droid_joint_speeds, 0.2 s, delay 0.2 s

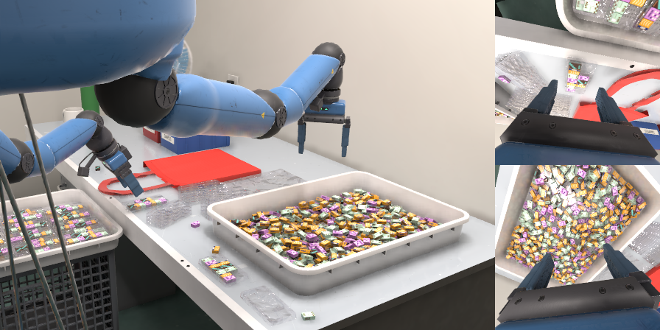R joints 20 67 43 0 -110 -20, 700 -442 997, 0 0 -100, 0 100 0, 94. L joints -4 45 52 19 -75 -42, 757 91 830, 35 -35 -87, 71 70 0, 73. Torso joints 592. Camera -667 -524 1410, 93 18 -32, 20 -98 2

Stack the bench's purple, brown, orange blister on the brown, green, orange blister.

[0.00, 0.00, 0.00, 0.00, 0.00, 0.00, 0.00, 0.00, 0.02, -0.10, 0.01, 0.07, -0.02, 0.22, 0.000]
